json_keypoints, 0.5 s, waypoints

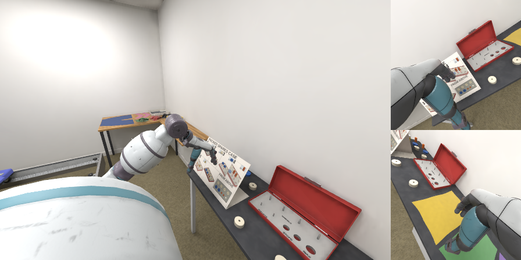R 539 -170 1014, -1 0 -100, 87 50 -1, 80, tips 21 8 153, 30 108 155, 6 108 154. L 421 550 1114, 0 0 -100, -100 0 0, 119, tips 21 13 152, 30 -130 154, 6 -130 154. Base. Head 62 22. Camera 134 82 1524, 43 82 -38, 88 -47 0
{"right": {"points": [539.9, -170.2, 1133.7, 495.7, -195.1, 1014.0, 582.5, -145.5, 1013.4], "thumb": [21.5, 7.6, 153.5], "index": [29.6, 107.8, 154.8], "middle": [5.9, 108.2, 154.5]}, "left": {"points": [420.9, 550.4, 1234.1, 351.7, 550.1, 1113.9, 490.7, 550.0, 1114.3], "thumb": [21.4, 13.5, 151.9], "index": [29.9, -129.6, 153.6], "middle": [5.7, -130.1, 154.5]}, "base": [0.0, 0.0, 0.000], "head": [1.084, 0.385]}

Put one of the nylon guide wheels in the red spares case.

{"right": {"points": [539.8, -170.0, 1133.8, 495.5, -195.0, 1014.0, 582.7, -145.1, 1013.5], "thumb": [21.6, 7.3, 153.5]}, "left": {"points": [420.9, 550.6, 1233.9, 351.7, 550.3, 1113.7, 490.7, 550.3, 1114.1]}, "base": [0.0, 74.3, 0.000]}
